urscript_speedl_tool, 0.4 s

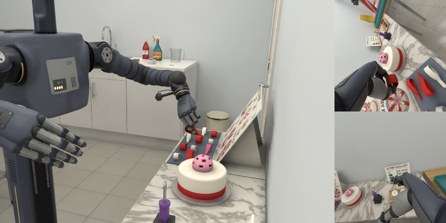R -205 225 546, 44 64 63, 82 0 -57, 96, tips 15 -12 123, 21 106 124, 4 106 125, -13 107 122, -28 104 102. L 113 406 1104, 52 85 -9, 20 -2 98, 1, tips 15 -35 125, 16 -57 126, 6 -44 69, -10 -41 62, -21 -40 56. Base. Camera 545, 1 29 96, 100 -2 0

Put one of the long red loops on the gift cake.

speedl(in_tool([0.000, 0.000, 0.000, 0.00, 0.00, 0.00]), a=5) # right
rq_move(0) # right
set_thumb([0.000, 0.000, 0.000]) # right
set_index([0.000, 0.000, 0.000]) # right
set_middle([0.000, 0.000, 0.000]) # right
set_ring([0.000, 0.000, 0.000]) # right
set_little([0.000, 0.000, 0.000]) # right
speedl(in_tool([0.033, -0.231, 0.002, 0.66, -0.29, 0.73]), a=5) # left
rq_move(255) # left
set_thumb([0.000, 0.000, 0.000]) # left
set_index([0.000, 0.000, 0.000]) # left
set_middle([0.000, 0.000, 0.000]) # left
set_ring([0.000, 0.000, 0.000]) # left
set_little([0.000, 0.000, 0.000]) # left
set_base([0.000, 0.000, 0.000])
